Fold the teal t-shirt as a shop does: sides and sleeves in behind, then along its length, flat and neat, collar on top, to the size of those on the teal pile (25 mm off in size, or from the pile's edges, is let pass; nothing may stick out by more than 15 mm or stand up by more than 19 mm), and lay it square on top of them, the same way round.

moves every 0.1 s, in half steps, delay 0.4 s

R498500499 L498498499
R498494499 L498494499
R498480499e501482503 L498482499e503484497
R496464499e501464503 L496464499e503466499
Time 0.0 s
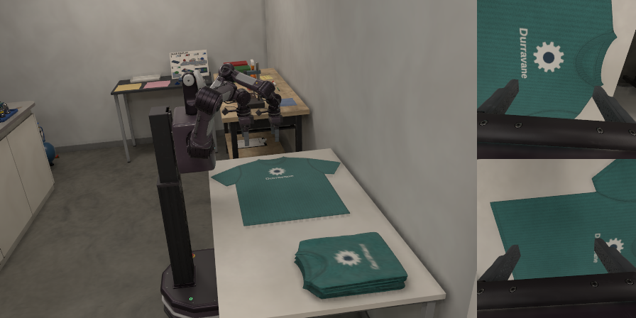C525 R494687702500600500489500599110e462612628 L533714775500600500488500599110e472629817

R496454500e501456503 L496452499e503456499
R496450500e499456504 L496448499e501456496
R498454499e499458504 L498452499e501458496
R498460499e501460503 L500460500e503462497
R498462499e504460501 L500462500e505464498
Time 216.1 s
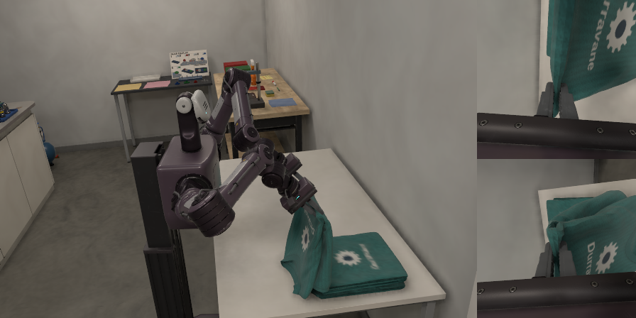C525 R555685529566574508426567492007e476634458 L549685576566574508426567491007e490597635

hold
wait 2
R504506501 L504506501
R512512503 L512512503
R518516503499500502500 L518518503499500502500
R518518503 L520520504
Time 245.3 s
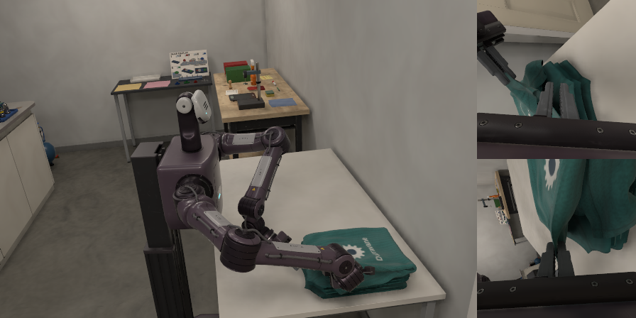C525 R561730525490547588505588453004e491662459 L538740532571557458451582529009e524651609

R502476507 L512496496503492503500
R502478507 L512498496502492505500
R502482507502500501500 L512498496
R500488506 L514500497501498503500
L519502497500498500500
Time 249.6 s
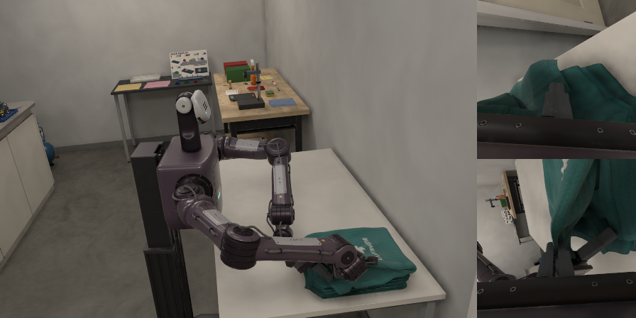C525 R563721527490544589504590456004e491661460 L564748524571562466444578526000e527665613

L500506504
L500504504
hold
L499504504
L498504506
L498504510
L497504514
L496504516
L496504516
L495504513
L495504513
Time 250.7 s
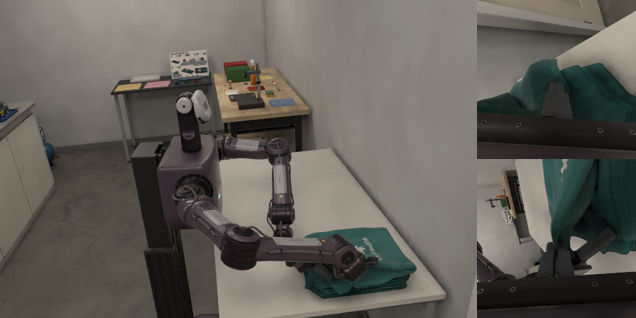C525 R563721527490544589504590456004e491661459 L564747524571562466443578526000e527665614

L497504514
L496504516
L496504516
L494504515
L495504513
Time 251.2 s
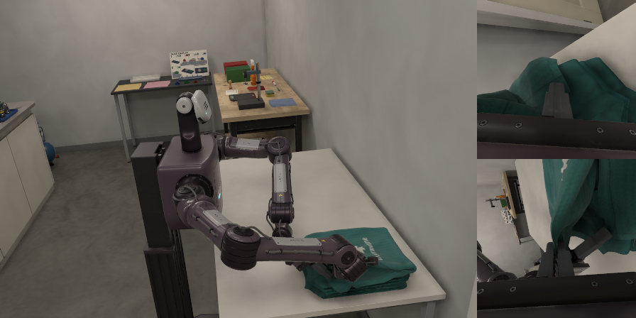C525 R563721527490544589504590456004e491661459 L563747526571562466444578526000e527664616

L495504513
L495504513
hold
L497504507
hold
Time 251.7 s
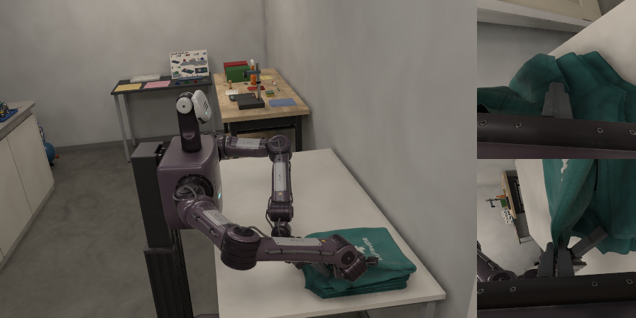C525 R563721527490544589504590456004e491661459 L562747529571562466444578526000e528663618

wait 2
L496504509
L495504513
L494504515
L494504515
L494504515
L492504514
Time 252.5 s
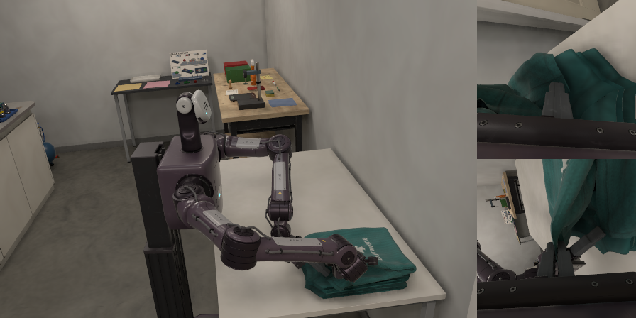C525 R563721527490544589504590456004e491661459 L562747530571562466444578526000e528663619

L492504514
L492504514
L494504515
L494504515
L492504514
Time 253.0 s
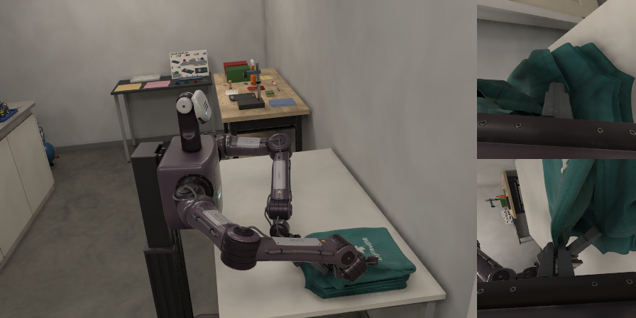C525 R563721527490544589504590456004e491661459 L561747532571562466444578526000e529663621

L492504514
L495504513
L494504515
L494504515
L494504515
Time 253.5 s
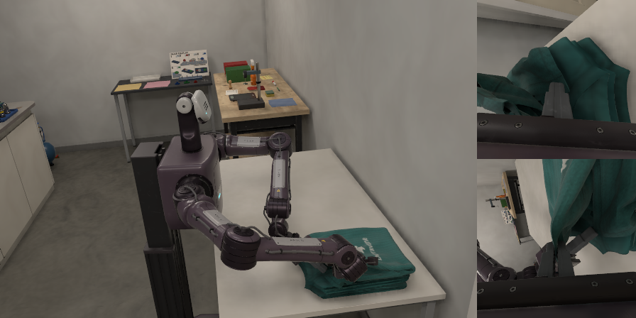C525 R563721527490544589504590456004e491661459 L560747535571562466444578526000e529662622

L494504515
L492504514
L492504514
L492504514
L494504515
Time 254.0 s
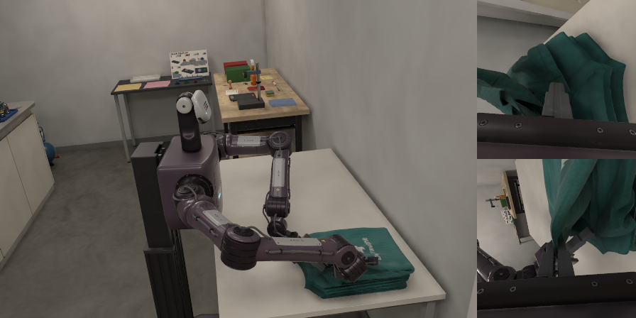C525 R563721527490544589504590456004e491661459 L559747537571562466444578526000e529662624

L495504513
L496504511
hold
hold
hold
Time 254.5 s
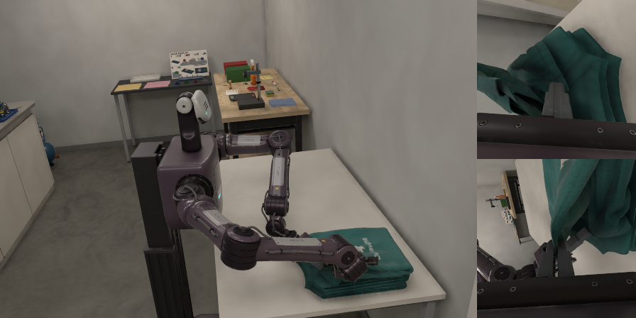C525 R563721527490544589504590456004e491661459 L558747539571562466444578526000e529661626

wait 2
L496496505
L497490503
L498482499
L498480495
L499482491
L503484486
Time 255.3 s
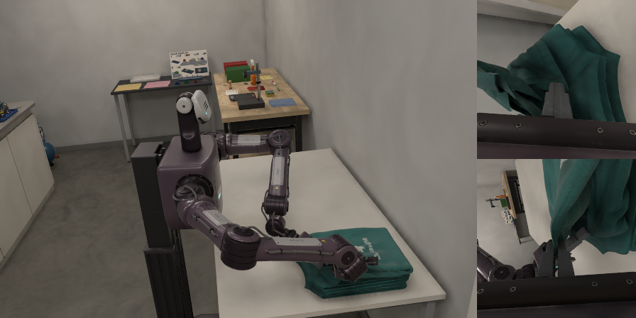C525 R563721527490544589504590456004e491661459 L558747540570563467443578527000e529661626

L507488483
L508492480
L507494477
L507494477
L508494480
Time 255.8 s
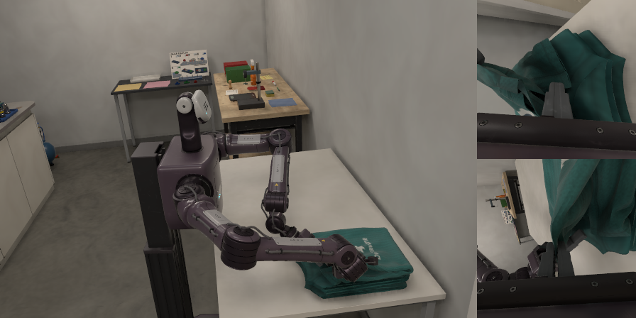C525 R563721527490544589504590456004e491661459 L558743538570563467443578527000e529660625

L506496479
L506496479
L511496478
L513496479
L512498481
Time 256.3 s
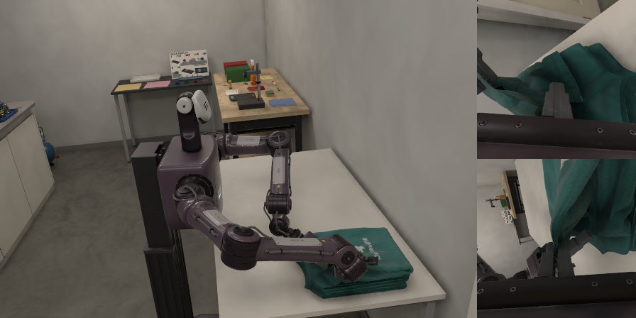C525 R563721527490544589504590456004e491661459 L561742532570563467443578527000e528660621

L511500483
L514502486
L513506488
L511508489
L507510494
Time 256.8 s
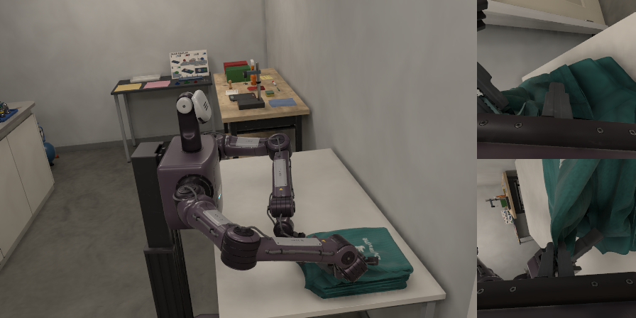C525 R563721527490544589504590456004e491661459 L565741525570563467443578527000e527661616

L508514497
L506518500
R491490512504496500500 L504518501
L503520503
L503520503
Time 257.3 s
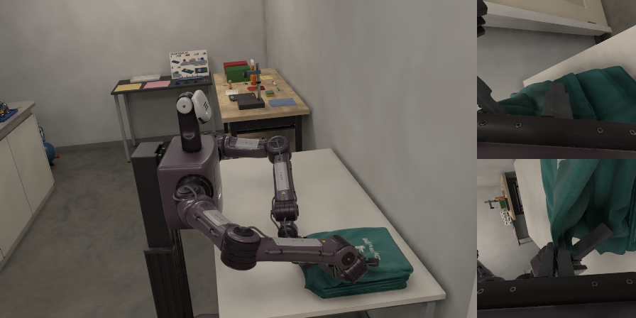C525 R563722526491545589504589455003e491661459 L568743522571562466444578526000e526662613

L503522503
L503522503
hold
hold
hold
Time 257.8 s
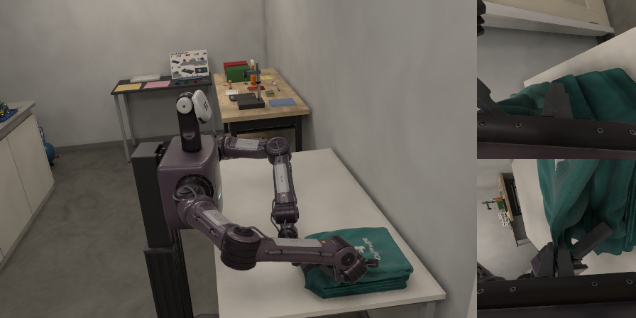C525 R563723526491547588504588454003e491661459 L568744521572561466445579526000e526663612

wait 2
L500512504
L498504506
L500498504
L501494503
L502490501
L502488501
